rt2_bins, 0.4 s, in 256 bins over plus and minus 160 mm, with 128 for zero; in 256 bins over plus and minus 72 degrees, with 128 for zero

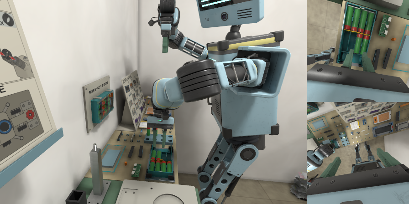R 364 21 446, 0 0 -100, 0 -100 0, 110. L 351 304 58, -1 31 -95, 100 4 1, 27. Base. Camera 299 941 458, 12 -94 -31, -99 -14 3

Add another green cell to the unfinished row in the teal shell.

0 128 128 128 128 128 128 0 140 69 144 138 128 128 193 128 128 128
